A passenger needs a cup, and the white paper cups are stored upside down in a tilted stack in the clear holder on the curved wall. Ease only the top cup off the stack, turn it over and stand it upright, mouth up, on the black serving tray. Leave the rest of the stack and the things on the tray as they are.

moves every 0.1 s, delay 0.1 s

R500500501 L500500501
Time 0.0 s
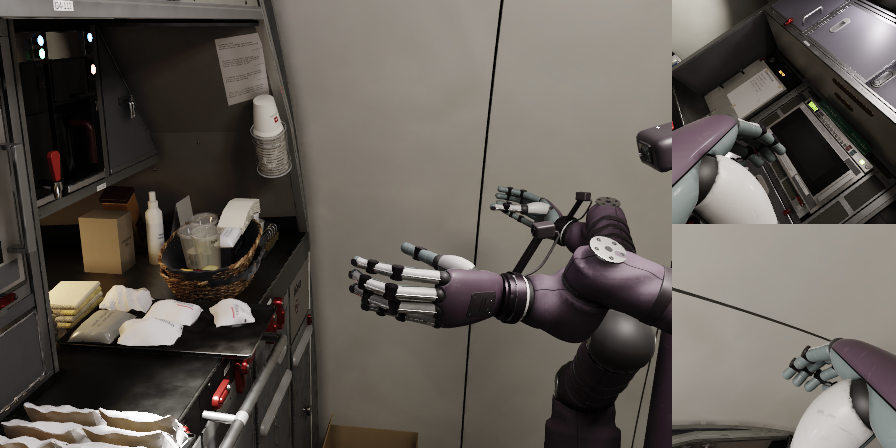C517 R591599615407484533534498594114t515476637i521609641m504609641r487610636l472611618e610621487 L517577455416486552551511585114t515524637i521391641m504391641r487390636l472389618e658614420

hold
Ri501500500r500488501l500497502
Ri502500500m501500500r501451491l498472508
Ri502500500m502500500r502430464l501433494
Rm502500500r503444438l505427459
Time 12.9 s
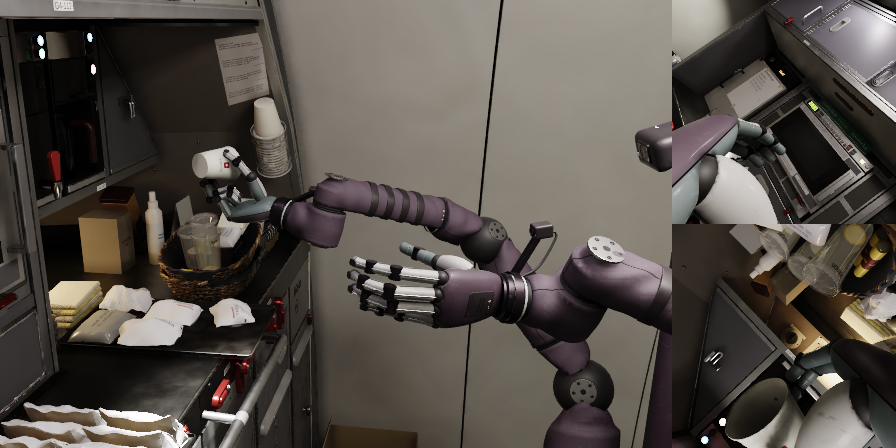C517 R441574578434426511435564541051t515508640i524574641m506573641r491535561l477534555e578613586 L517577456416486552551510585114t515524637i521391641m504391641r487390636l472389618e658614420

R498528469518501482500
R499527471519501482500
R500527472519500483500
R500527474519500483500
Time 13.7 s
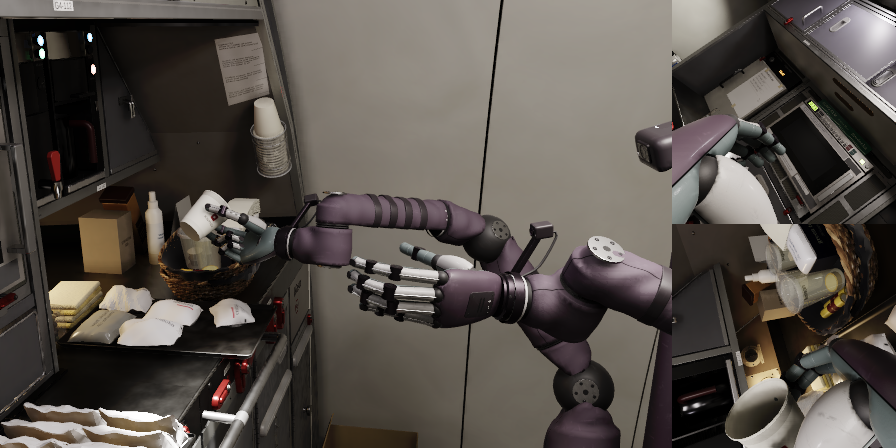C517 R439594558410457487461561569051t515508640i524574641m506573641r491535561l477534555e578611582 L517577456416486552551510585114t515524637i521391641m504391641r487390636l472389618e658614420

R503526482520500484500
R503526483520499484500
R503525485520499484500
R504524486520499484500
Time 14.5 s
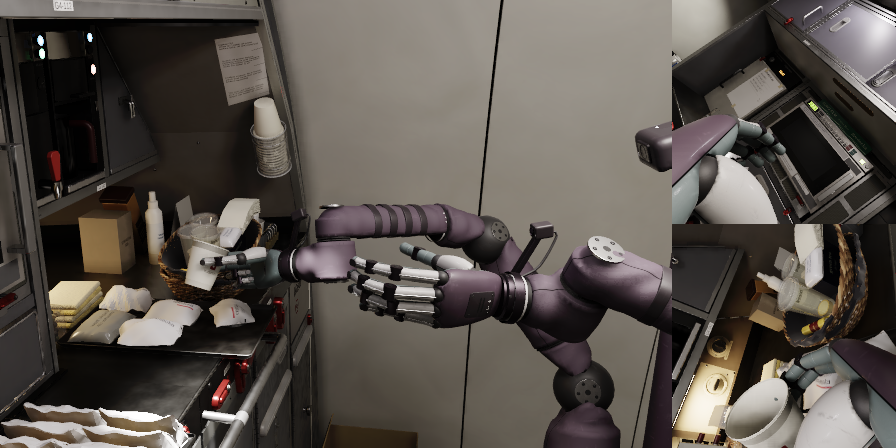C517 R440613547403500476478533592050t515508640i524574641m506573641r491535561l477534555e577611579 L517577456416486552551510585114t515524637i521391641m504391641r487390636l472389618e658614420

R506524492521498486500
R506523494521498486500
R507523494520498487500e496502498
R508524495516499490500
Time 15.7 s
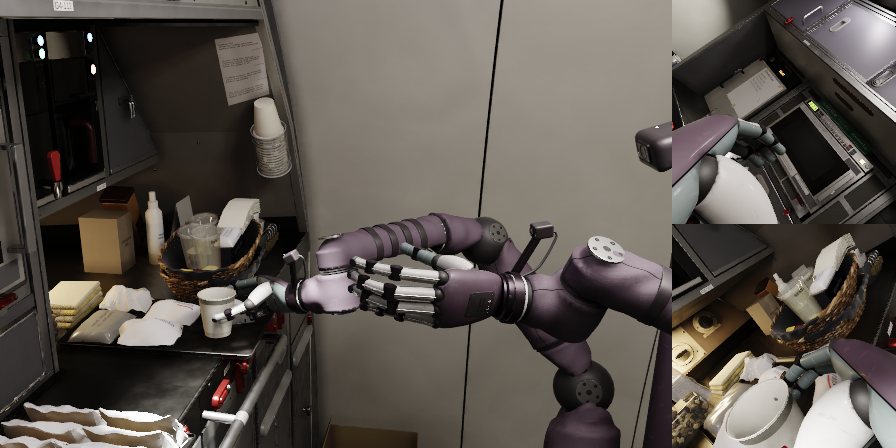C517 R445634544408534481480500598050t515508640i524574641m506573641r491535561l477534555e576611578 L517577456416486552551510585114t515524637i521391641m504391641r487390636l472389618e658614420

R501501500
R501503500
R501507500
R501509500
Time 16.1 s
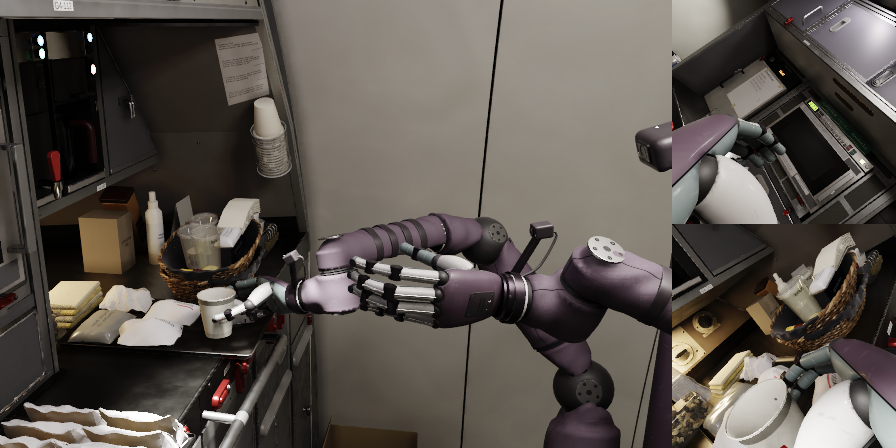C517 R445634544408534481480500598050t515508640i524574641m506573641r491535561l477534555e576611578 L517577456416486552551510585114t515524637i521391641m504391641r487390636l472389618e658614420

R501510500
R501509500
R501507501
R501506501
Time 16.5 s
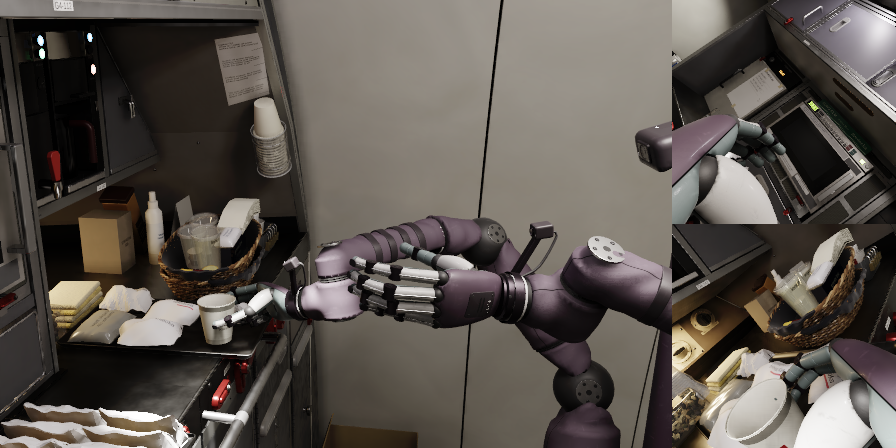C517 R445638543408534481480500598050t515508640i524574641m506573641r491535561l477534555e575611578 L517577456416486552551510585114t515524637i521391641m504391641r487390636l472389618e658614420

R501504501
R501503500
hold
hold
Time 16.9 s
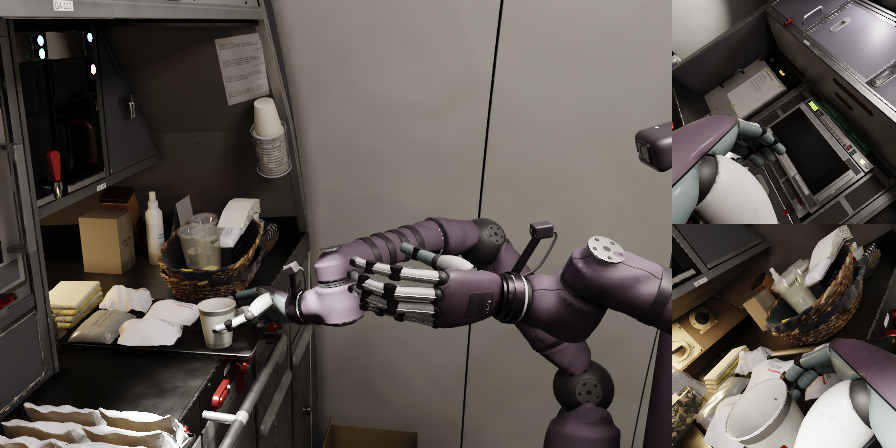C517 R444639544408534481480500598050t515508640i524574641m506573641r491535561l477534555e575612578 L517577456416486552551510585114t515524637i521391641m504391641r487390636l472389618e658614420

hold
Rt500502500i500499500m500499500
Rt500499500i499500500m500499500
Rt500498500i500502500m500502500
Rt500496500i500505500m500504500
Rt500492500i500509500m500511500r500499502l500499502
Rt500494500m500509500r500498505l501498504
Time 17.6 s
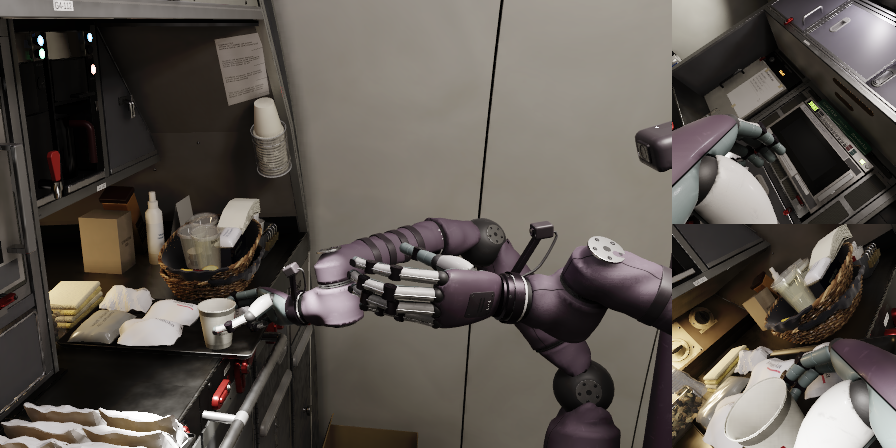C517 R444640543408534481480500598058t515504640i524578641m506576641r491535561l477534555e575612578 L517577456416486552551510585114t515524637i521391641m504391641r487390636l472389618e658614420

Rr500498506l501499505
Rr500499505l500499505
R504498501t500491500i500510500m500510500r500500503
R508497502r500500502
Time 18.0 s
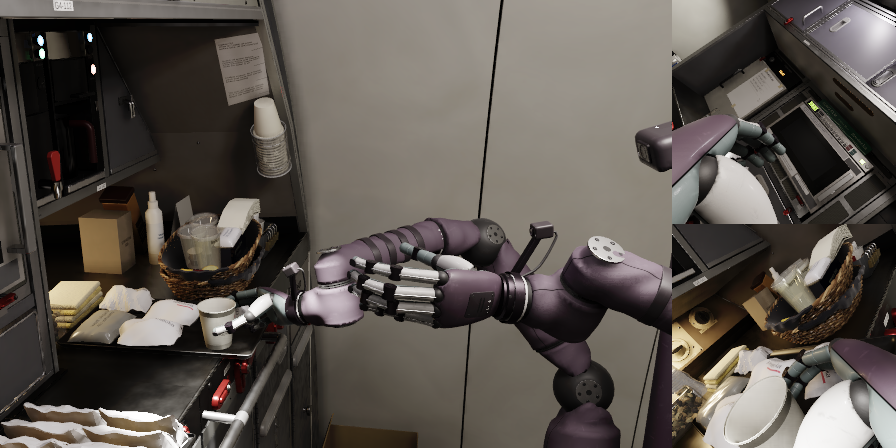C517 R444640543408534481480500598070t515499640i524584641m506584641r491532568l478532561e575612578 L517577456416486552551510585114t515524637i521391641m504391641r487390636l472389618e658614420

R516494503t500492499i500508499m500508499
R525491505t500495500i500505500m500505500
R533485506t500494500i500506500m500506500
R539477508
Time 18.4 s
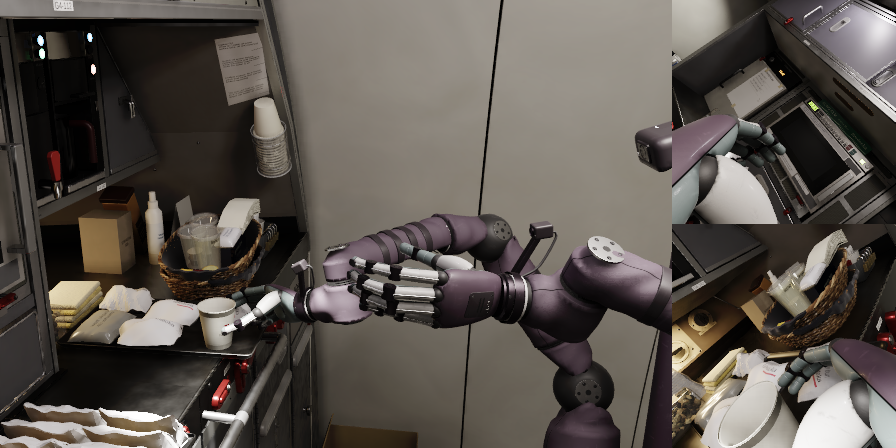C517 R450638544408534481480500598093t515488640i524596641m506596641r491532570l477532562e578610579 L517577456416486552551510585114t515524637i521391641m504391641r487390636l472389618e658614420

R541471508
R540466508
R535465507
R528467505
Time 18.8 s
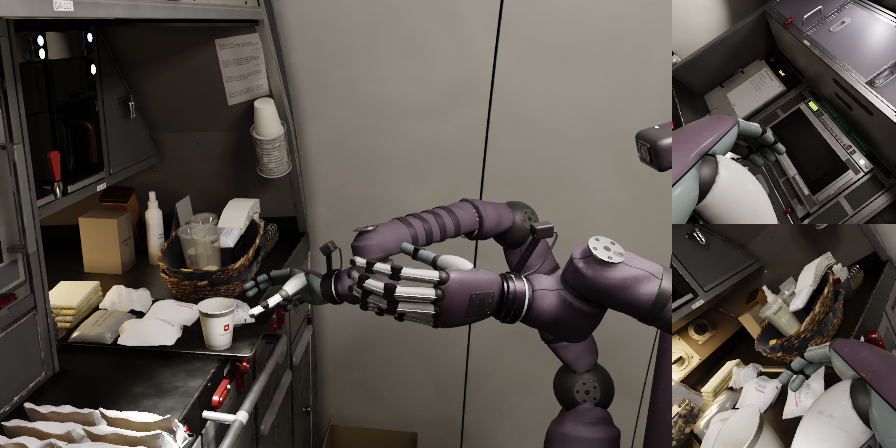C517 R462629547408534481480500598099t515485640i524599641m506599641r491532570l477532562e591603581 L517577456416486552551510585114t515524637i521391641m504391641r487390636l472389618e658614420

R520473504
R513480503
R508487502
hold
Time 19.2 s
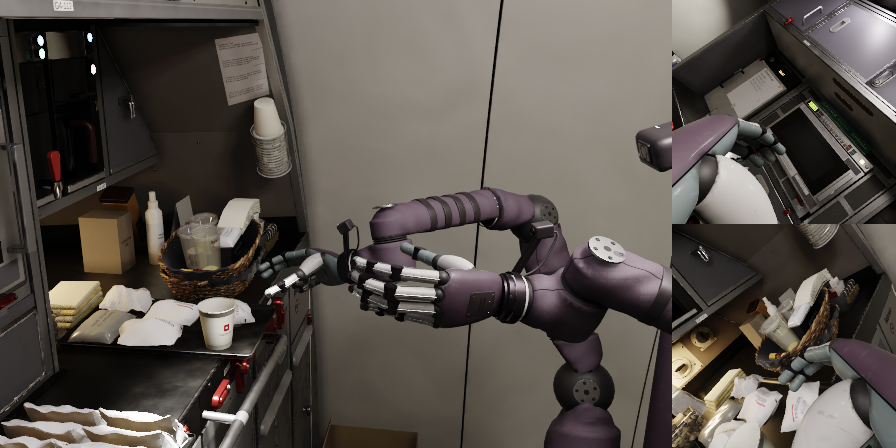C517 R469621548408534481480500598099t515485640i524599641m506599641r491532570l477532562e601600581 L517577456416486552551510585114t515524637i521391641m504391641r487390636l472389618e658614420

hold
hold
hold
hold
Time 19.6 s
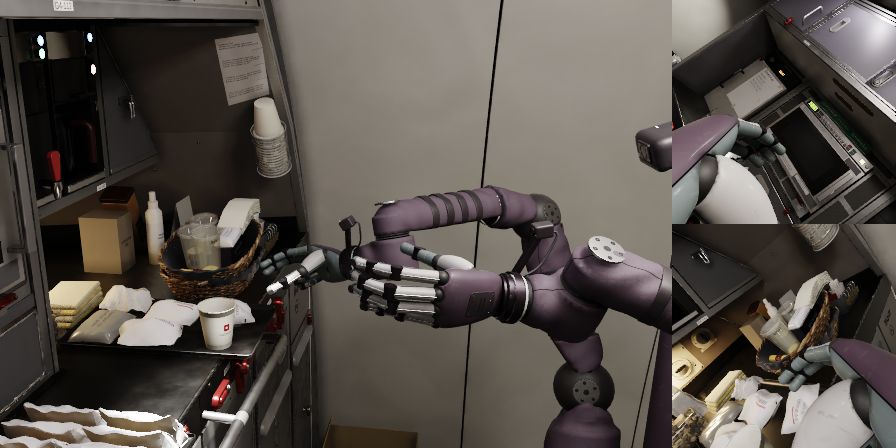C517 R469620549408534481480500598099t515485640i524599641m506599641r491532570l477532562e602599581 L517577456416486552551510585114t515524637i521391641m504391641r487390636l472389618e658614420

hold
R500500501
hold
hold
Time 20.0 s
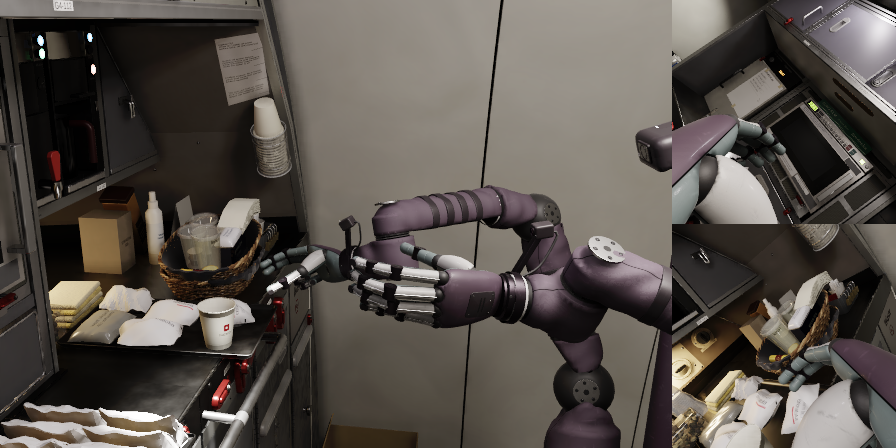C517 R469620549408534481480500598099t515485640i524599641m506599641r491532570l477532562e602599581 L517577456416486552551510585114t515524637i521391641m504391641r487390636l472389618e658614420

done
